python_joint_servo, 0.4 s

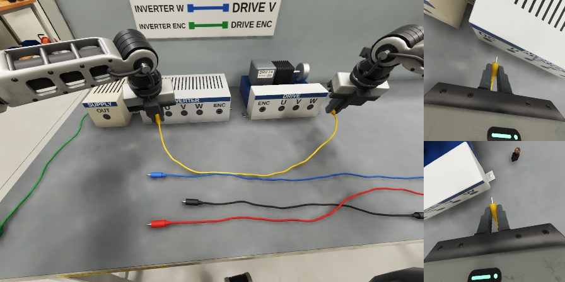R joints 114 77 -117 96 -97 70 -142, 478 -461 77, 32 -10 -94, -31 -95 0, 13. L joints 92 21 -91 88 -107 84 -107, 539 63 77, 34 3 -94, 9 -100 0, 13. Torso joints 374. Base. Head -11 46. Camera 119 -15 388, 68 -13 -72, -19 -98 0
right.servo_j([1.981, 1.342, -2.037, 1.677, -1.700, 1.218, -2.470])
right.gripper.move(0.013)
left.servo_j([1.600, 0.370, -1.592, 1.530, -1.876, 1.458, -1.874])
left.gripper.move(0.013)
torso.move(0.374)
base.move(0.000, 0.000, 0.000)
head.move(-0.191, 0.802)

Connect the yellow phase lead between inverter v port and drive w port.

right.servo_j([1.955, 1.339, -2.016, 1.605, -1.619, 1.169, -2.747])
right.gripper.move(0.000)
left.servo_j([1.591, 0.298, -1.582, 1.460, -1.859, 1.397, -2.058])
left.gripper.move(0.000)
